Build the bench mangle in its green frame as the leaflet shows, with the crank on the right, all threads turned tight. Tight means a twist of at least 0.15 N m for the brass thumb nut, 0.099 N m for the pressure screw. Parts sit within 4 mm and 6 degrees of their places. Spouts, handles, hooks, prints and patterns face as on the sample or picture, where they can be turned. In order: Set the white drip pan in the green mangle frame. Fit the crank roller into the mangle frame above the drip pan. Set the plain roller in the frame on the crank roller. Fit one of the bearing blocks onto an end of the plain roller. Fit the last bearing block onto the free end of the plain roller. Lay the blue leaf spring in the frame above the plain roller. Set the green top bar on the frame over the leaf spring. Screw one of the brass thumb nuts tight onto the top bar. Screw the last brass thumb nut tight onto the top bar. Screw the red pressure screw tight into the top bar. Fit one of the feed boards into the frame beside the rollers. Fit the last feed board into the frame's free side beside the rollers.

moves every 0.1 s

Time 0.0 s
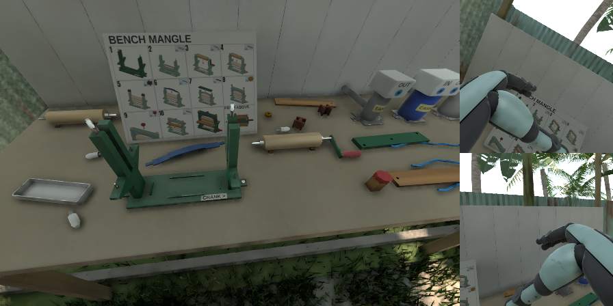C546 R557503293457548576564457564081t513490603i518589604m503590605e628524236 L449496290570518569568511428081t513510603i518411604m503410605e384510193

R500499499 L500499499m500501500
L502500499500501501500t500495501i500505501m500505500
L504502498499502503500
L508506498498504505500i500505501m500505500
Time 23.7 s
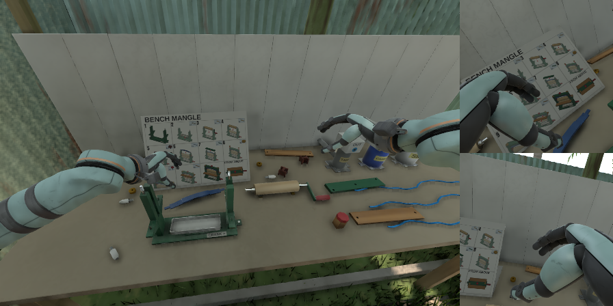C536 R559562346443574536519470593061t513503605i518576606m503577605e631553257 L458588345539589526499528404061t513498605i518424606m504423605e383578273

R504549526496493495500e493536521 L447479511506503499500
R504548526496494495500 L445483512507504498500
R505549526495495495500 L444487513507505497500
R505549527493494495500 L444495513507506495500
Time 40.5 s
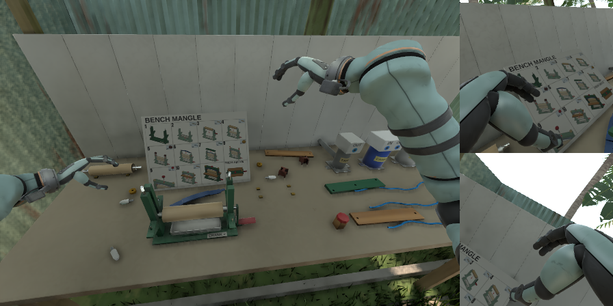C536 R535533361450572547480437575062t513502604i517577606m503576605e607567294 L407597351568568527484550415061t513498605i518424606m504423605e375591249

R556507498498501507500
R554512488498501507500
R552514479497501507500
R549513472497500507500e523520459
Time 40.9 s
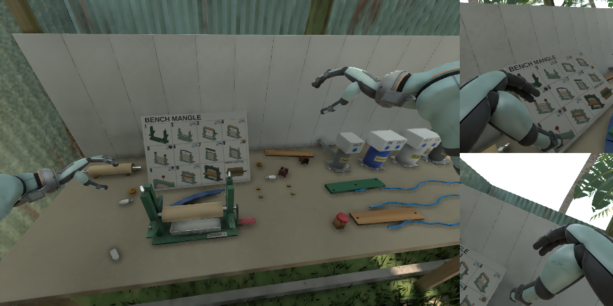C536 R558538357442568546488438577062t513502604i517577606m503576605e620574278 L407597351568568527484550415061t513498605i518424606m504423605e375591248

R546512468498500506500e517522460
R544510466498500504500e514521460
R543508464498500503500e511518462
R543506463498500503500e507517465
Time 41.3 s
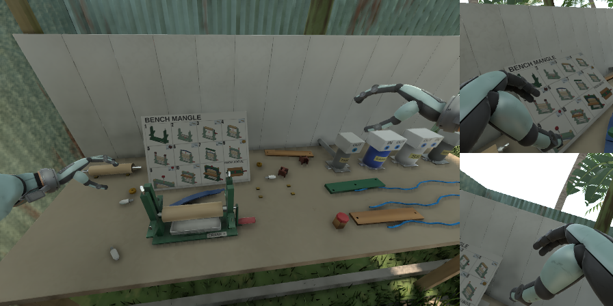C536 R578542343437564545493439579062t513502604i517577606m503576605e626584260 L407597351568568527484550415061t513498605i518424606m504423605e375591249

R542504464498500503500
R536502468499500502500
R530501473499500501500
R521501481499500501500
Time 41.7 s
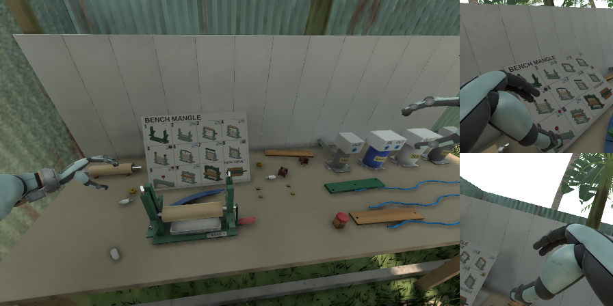C536 R595543329435562544496439579062t513502604i517577606m503576605e628589248 L407597352568568527484550415061t513498605i518424606m504423605e375592249

R513501488
R506500494
R501499497
R500499498499500500500
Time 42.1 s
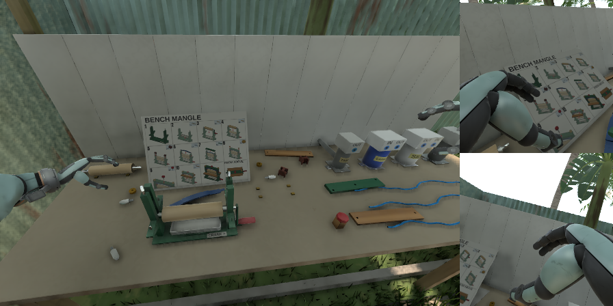C536 R598544326435562544496439579062t513502604i517577606m503576605e628590245 L407597352568568527484550415061t513498605i518424606m504423605e375591249

hold
B500500499
B500503491
B501508475
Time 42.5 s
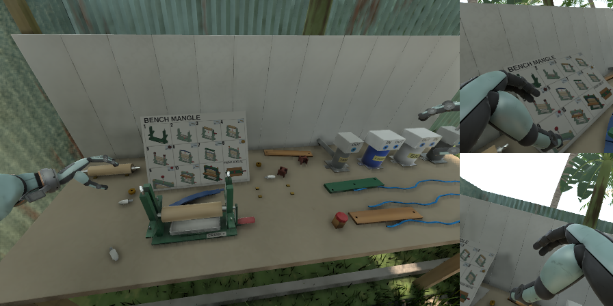C536 R598544326435562543496440580062t513502604i517577606m503576605e628589245 L407597352568568527484550415061t513498605i518424606m504423605e375591249

R498498499 B503514458
B503518446
B503520438
B504521436
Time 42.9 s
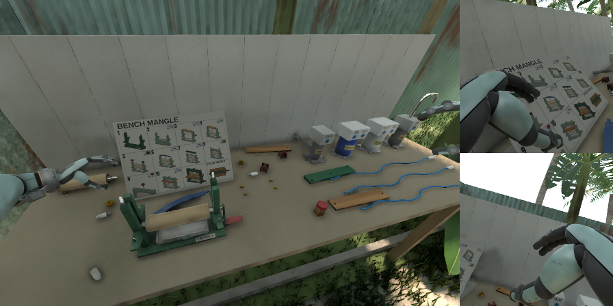C536 R598544326435562543496440580062t513502604i517577606m503576605e628589245 L407597352568568527484550415061t513498605i518424606m504423605e375592249

B504520439
B503516448
B502512461
B501507478
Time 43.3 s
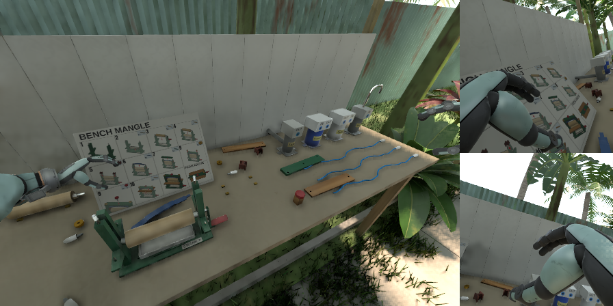C536 R599544326435562543496440580062t513502604i517577606m503576605e628589243 L407597352568568527484550415061t513498605i518424606m504423605e376591251

hold
hold
hold
hold
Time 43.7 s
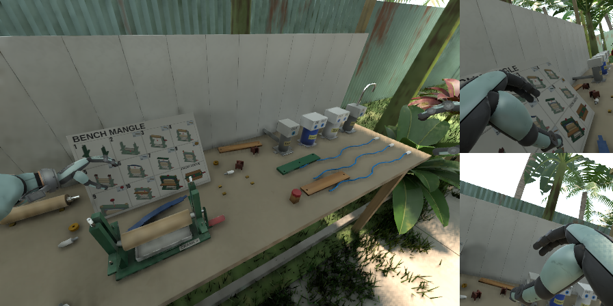C536 R598544326435562543496440580062t513502604i517577606m503576605e628590245 L407597352568568527484550415061t513498605i518424606m504423605e375591249

hold
hold
hold
hold
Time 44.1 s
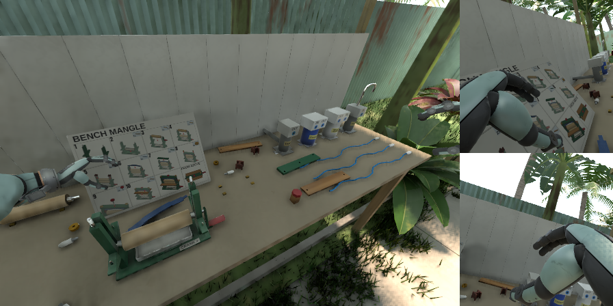C536 R598544326435562543496440580062t513502604i517577606m503576605e628589245 L407597352568568527484550415061t513498605i518424606m504423605e375591249

hold
L496501496500499501500t500501500i500499500
L490504493500498503500
L484508490501496506500
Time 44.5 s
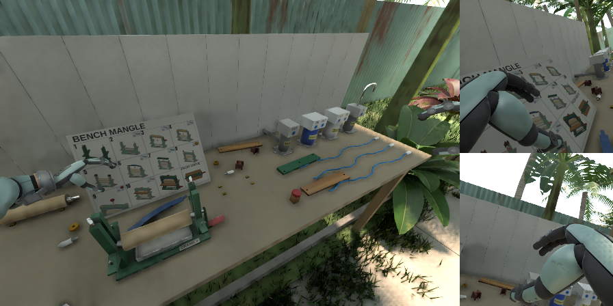C536 R598544326435562543496440580062t513502604i517577606m503576605e628589245 L404599350565571529485549414062t513498605i518423606m504423605e374591247

L478511487501494508500
L472512486501492512500
L467514487500490515500
L462514490499488518500
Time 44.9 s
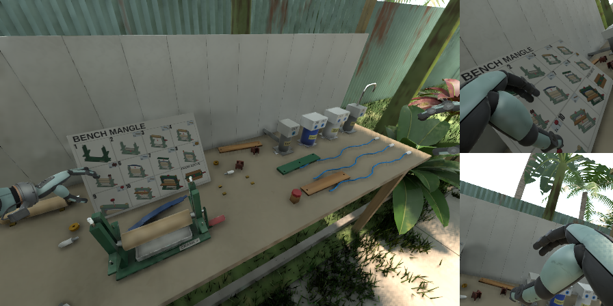C536 R598544326435562543496440580062t513502604i517577606m503576605e628589245 L390605345545581537487547413063t513498605i518423606m504423605e371589238

L460515493498486520500
L459515497497484521500
L459515501496483521500
L459515505495483521500
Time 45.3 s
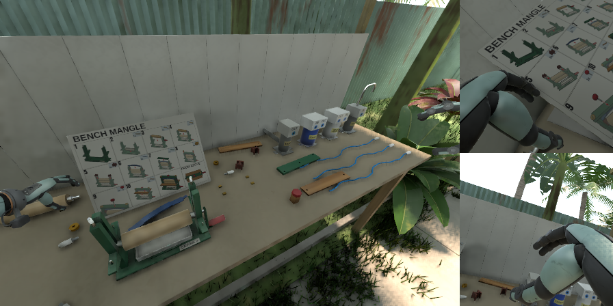C536 R598544326435562543496440580062t513502604i517577606m503576605e628590245 L371613345508592539495539408063t513498605i518423606m504423605e367580234

L459515508495483520500
L459515510494481519500
L459515511494480518500
L459514511494479517500
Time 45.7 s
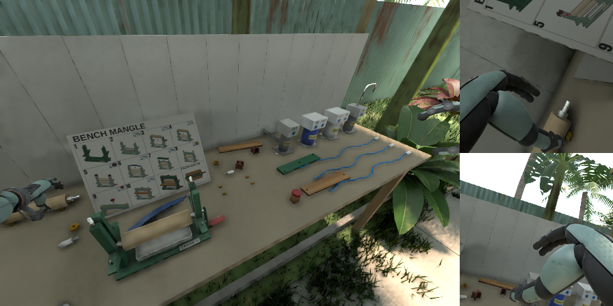C536 R598544326435562543496440580062t513502604i517577606m503576605e628589245 L351621349473592528511532406063t513498605i518423606m504423605e369582240

L460513511494478515500
L464511510495479513500
L469511508497481511500
L476511505498484508500
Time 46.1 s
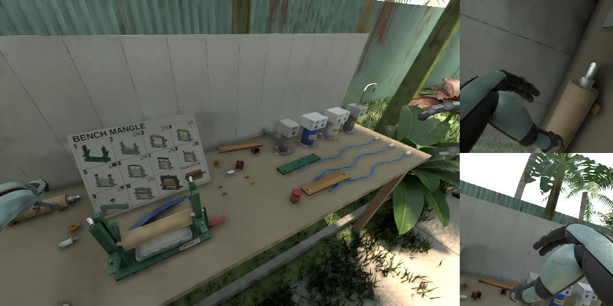C536 R598544326435562543496440580062t513502604i517577606m503576605e628589245 L335626353452587511533530410063t513498605i518423606m504423605e376589253

L482511503499487506500
L489509502499491504500
L494506501499494503500
L497503499
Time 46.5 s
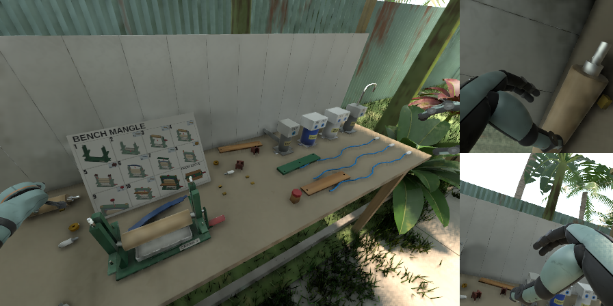C536 R598544326435562543496440580062t513502604i517577606m503576605e628589245 L330630353446584503542530414063t513498605i518423606m504423605e380592260

L500501499
hold
hold
L497503499
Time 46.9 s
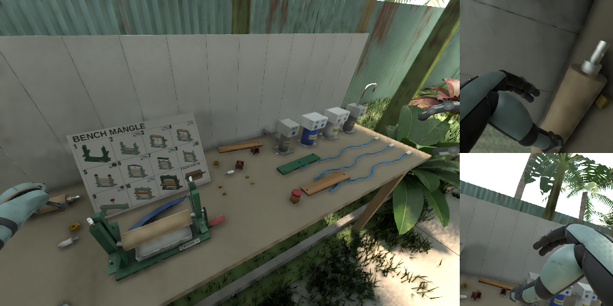C536 R598544326435562543496440580062t513502604i517577606m503576605e628589245 L330631353446584503542530414063t513498605i518423606m504423605e381592260

L494508500
L492511500501500500500
L491513500
L490514500
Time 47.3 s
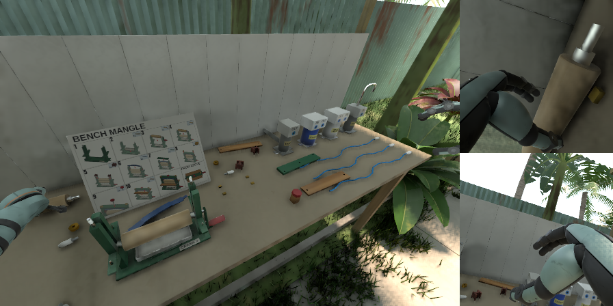C536 R598544326435562543496440580062t513502604i517577606m503576605e628589245 L326637354446584504542531415063t513498605i518423606m504423605e383593263

L491514500
L492511500
L494508500
L497503499
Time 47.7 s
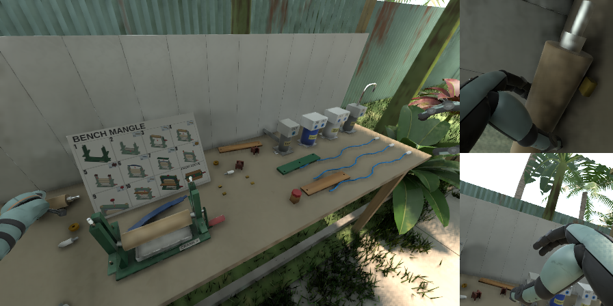C536 R598544326435562543496440580062t513502604i517577606m503576605e628589245 L323641354446584504542531415063t511498604i518423606m504423605e385592268

L499502498500499500500
Lt502500500
Lt502498500i500501500m500503500
Lt502492500i500507500m500509500
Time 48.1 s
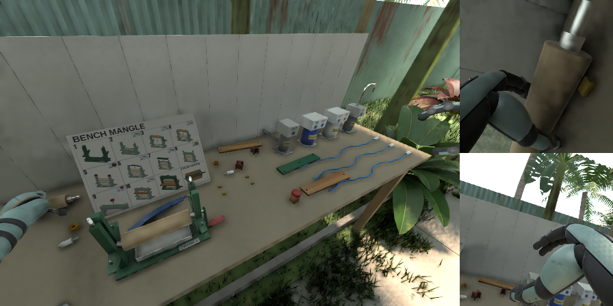C536 R598544326435562543496440580062t513502604i517577606m503576605e628590245 L323641355446584503543530415061t511498604i518424606m504425605e386592269

Lt502488500i500511500m500512500
Lt502488500i500511500m500512500
Lt502489500i500511500m500511500
Lt501500500i500502500m499500500
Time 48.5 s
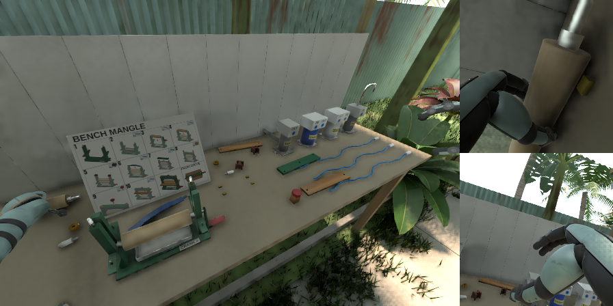C536 R598544326435562543496440580062t513502604i517577606m503576605e628589245 L323642354446584503543531415041t511489604i518436606m504435606e386592268

Lt502484498i499508499m500505499
Lt504468491i499517495m500510496
Lt506458484i499525492m501515495
Lt505463487i499522493m500514496
Lt505460484i499523492m500515495
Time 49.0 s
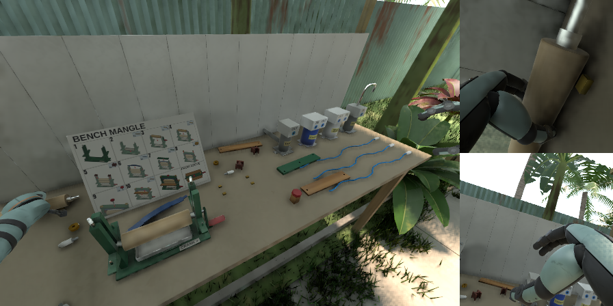C536 R598544326435562543496440580062t513502604i517577606m503576605e628589245 L323642354446584503543530415037t511486604i518438605m504435605e386592268

hold
hold
L500491499
L500483498
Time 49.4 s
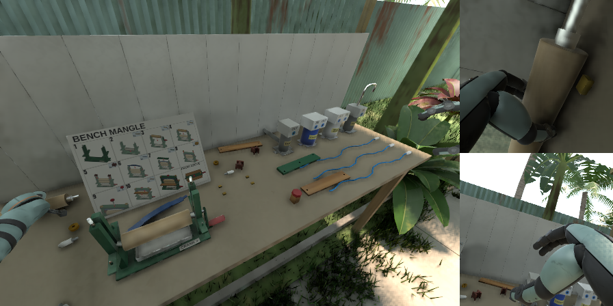C536 R598544326435562543496440580062t513502604i517577606m503576605e628589245 L323641354446584503543530415037t512486604i517437605m503435605e386592267

L502473493501500502500
L505465486501499502500
L508462474500498503500
L511462464500498503500
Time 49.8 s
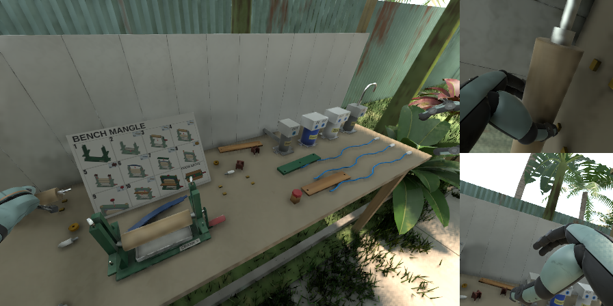C536 R598544326435562543496440580062t513502604i517577606m503576605e628589244 L325629348444583503543532416037t514485604i517437605m503435605e379592255

L510464458500498503500t502461484
L509466455500498502500e481488455
L507467454e483482455
L506468454499499501500e486478456
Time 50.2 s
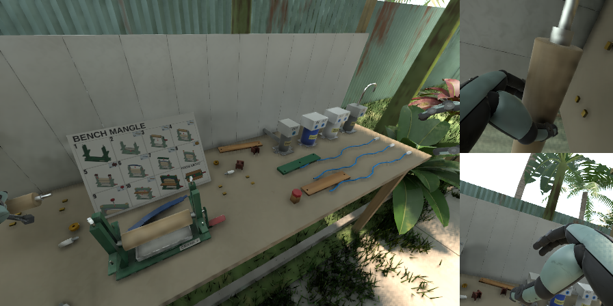C536 R598544326435562543496440580062t513502604i517577606m503576605e628589245 L328617332441581502544534417037t514485604i517437605m503435605e370587234

L504469453t501461485e488474457
L502470452499499500500e492474456
L501469453498499500500e496474457
L500468453t500461484
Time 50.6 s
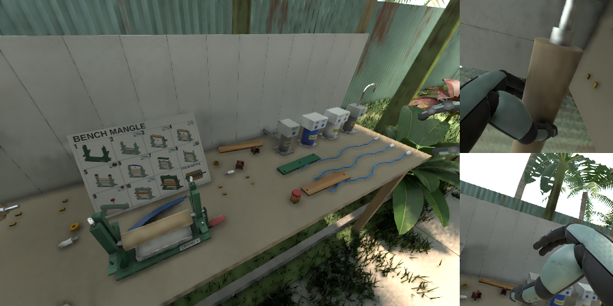C536 R598544326435562543496440580062t513502604i517577606m503576605e628590245 L329603309441581501544533417037t513485604i517437605m503435605e367576215

L499468453498500499500
L498467453498500498500
L497466453498501497500
L495465454498501497500
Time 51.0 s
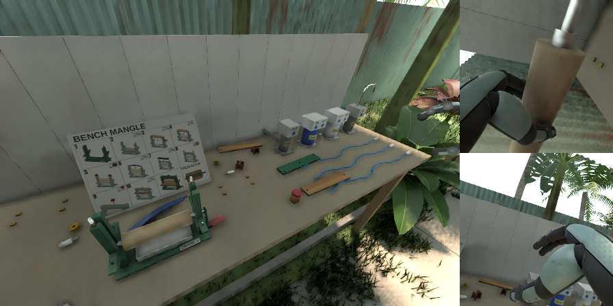C536 R598544326435562543496440580062t513502604i517577606m503576605e628590245 L328590289444583500544530415037t511485604i517437605m503435605e370573197

L494464457498501497500
L494463461498501497500
L495466467498501497500
L497471473
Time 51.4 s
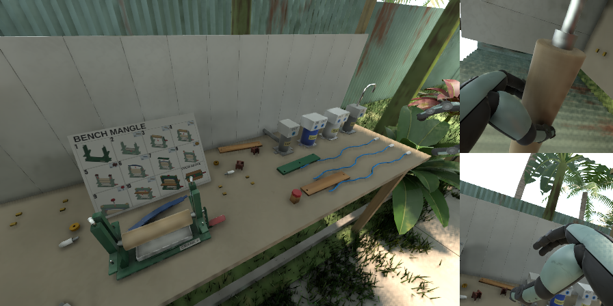C536 R598544326435562543496440580062t513502604i517577606m503576605e628590246 L326577273448585499543525413037t510485604i517438605m503434605e374571187

L498478481499500499500
L499484488
L500490494
hold
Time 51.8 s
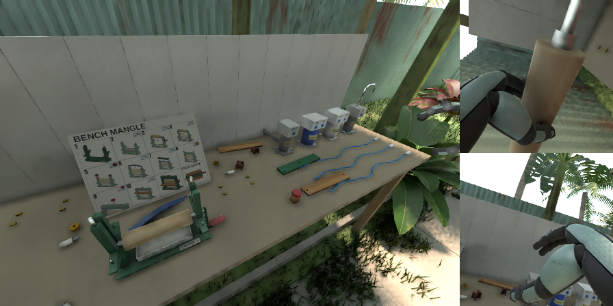C536 R598544326435562543496440580062t513502604i517577606m503576605e628590245 L325571267449586498543524413037t510485604i517438605m503434605e375569184

L501497499500500500500
hold
hold
B501496500
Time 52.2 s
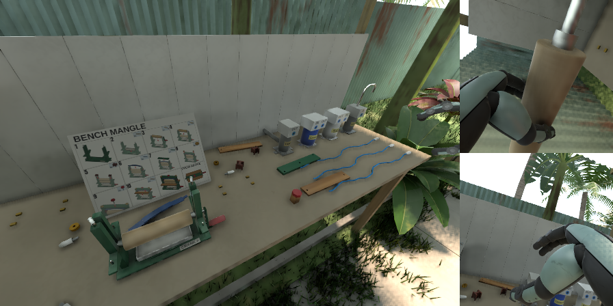C536 R598544326435562543496440580062t513502604i517577606m503576605e628590245 L325571267449586498543524413037t510485604i517438605m503434605e375569184

B504490500
B507483500
B510476500
B513469500
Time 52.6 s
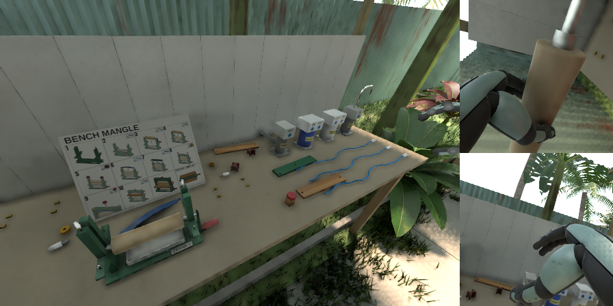C536 R599543327435562544496440580062t513502604i517577606m503576605e630590246 L326571268449586499543524413037t510485604i517438605m503434605e377569185

B515463500
B517458500
B519453500
B521448499
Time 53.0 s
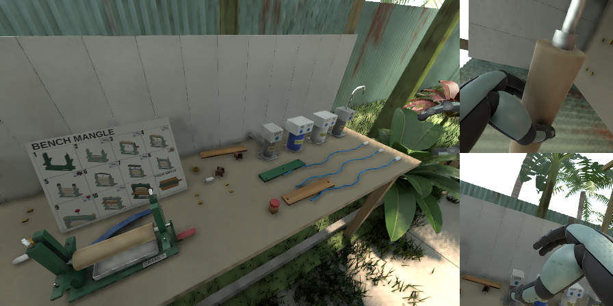C536 R599544326435562544496440580062t513502604i517577606m503576605e626590244 L325571267449586498543524413037t510485604i517438605m503434605e373569183

B523444499
B524440500
B525438500
B526436500
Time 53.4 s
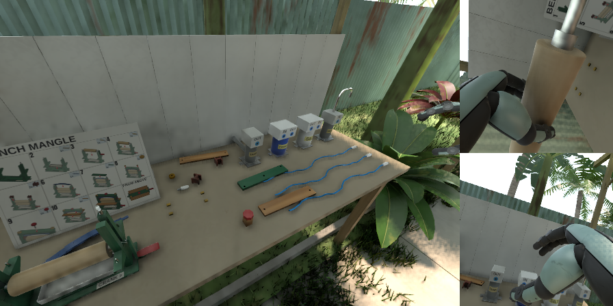C536 R599544326435562543496440580062t513502604i517577606m503576605e625590244 L325571267449586498543524413037t510485604i517438605m503434605e372569182

B526435500
B526435500
B526436500
B526437500
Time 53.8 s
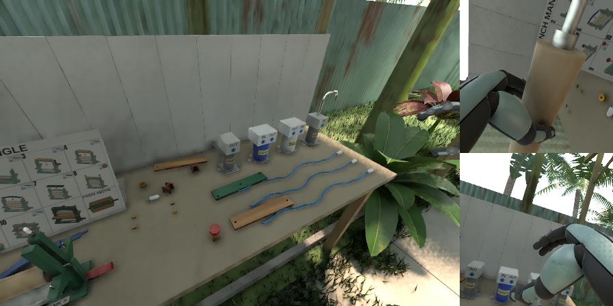C536 R598544326435562543496440580062t513502604i517577606m503576605e625590244 L325571267449586498543524413037t510485604i517438605m503434605e372569182

B525439499
B523441499
B522445500
B521450500
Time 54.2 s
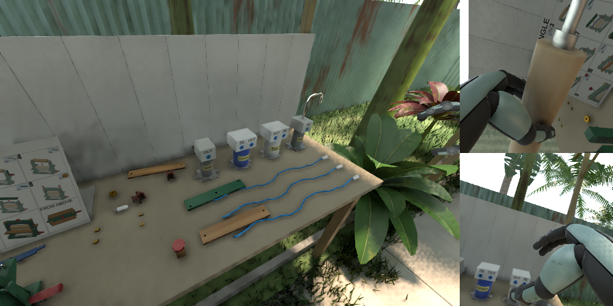C536 R598544326435562543496440580062t513502604i517577606m503576605e625590244 L325570267448586498543524413037t510485604i517438605m503434605e372569182

B519454500
B516460500
B514466500
B511472500
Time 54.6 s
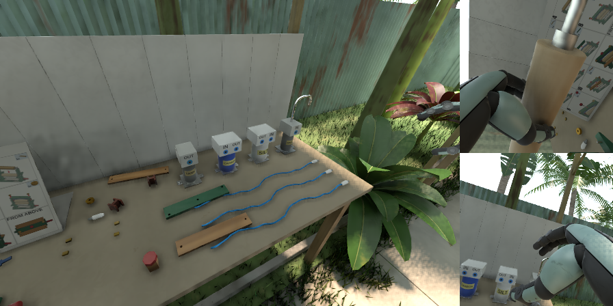C536 R598544326435562543496440580062t513502604i517577606m503576605e626590244 L325570267448586498543524413037t510485604i517438605m503434605e373569183

B508478500
B506485500
B504492500
Lt505462485i500523493
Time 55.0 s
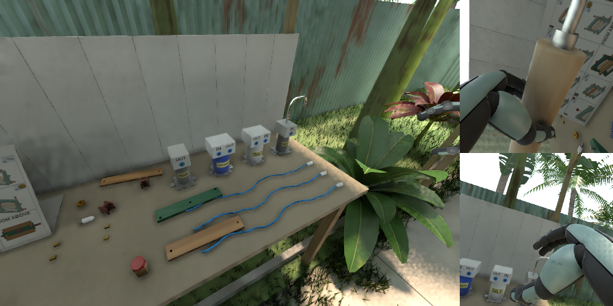C536 R598544326435562543496440580062t513502604i517577606m503576605e627590245 L325570267448586498543524413037t510485604i517438605m503434605e374569183

hold
hold
hold
hold
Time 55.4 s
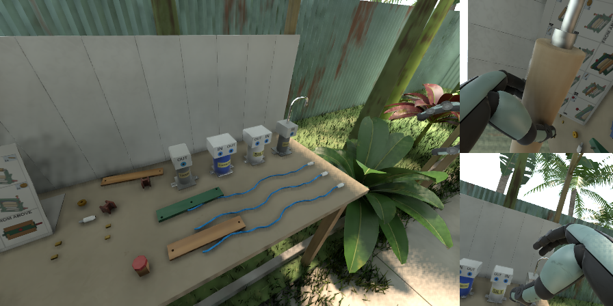C536 R599544326435562544496440580062t513502604i517577606m503576605e629590246 L325571267449586498543524413037t511485604i518438605m503434605e376569184

hold
hold
hold
hold
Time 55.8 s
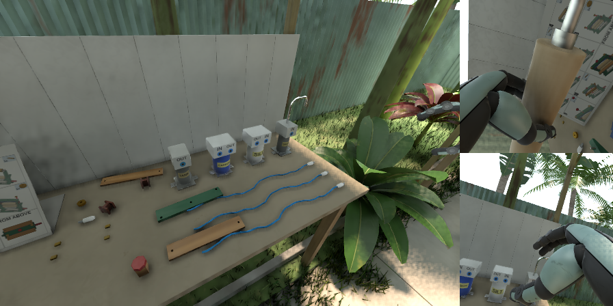C536 R598544326435562543496440580062t513502604i517577606m503576605e628590245 L325571267449586498543524413037t511485604i518438605m503434605e375569184

L500502496
L499508492499500500500
L498515488
L496522486498500499500
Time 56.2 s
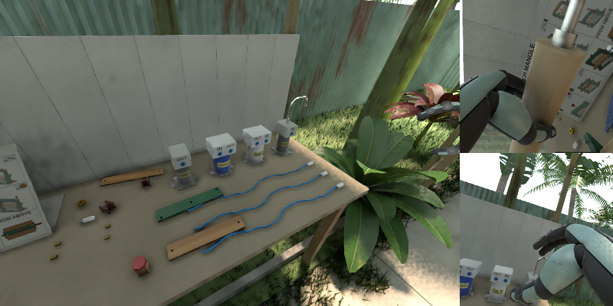C536 R598544326435562543496440580062t513502604i517577606m503576605e628590245 L324576264449586497543523413037t511485604i518438605m503434605e377573182

L496526489
L498525493499500499500
L500519496
L502511498
